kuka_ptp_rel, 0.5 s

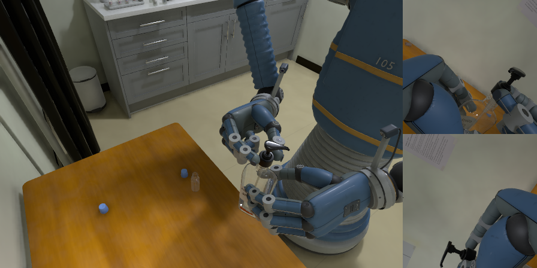R joints 109 12 30 112 -30 78 66, 722 55 287, 37 93 9, 93 -37 -2, 13, tips 28 48 198, 29 100 200, 11 72 101, -18 69 90. L joints 121 5 6 117 -28 68 72, 725 72 198, 36 -87 -34, -93 -38 0, 39, tips 26 -40 198, 36 -105 199, 7 -105 199, -22 -102 193. Torso joints 237. Camera 1026 271 679, -40 -61 -69, -84 55 0

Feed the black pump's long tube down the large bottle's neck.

R: PTP_REL {A1 -1.38, A2 -0.45, A3 -0.40, A4 -1.07, A5 -0.57, A6 0.56, A7 0.29}
R: GRIP(0.0)
R: SET_thumb({thumb_x 0.1, thumb_y 4.5, thumb_z -0.4})
R: SET_index({index_x 1.1, index_y -4.4, index_z -1.1})
L: GRIP(24.1)
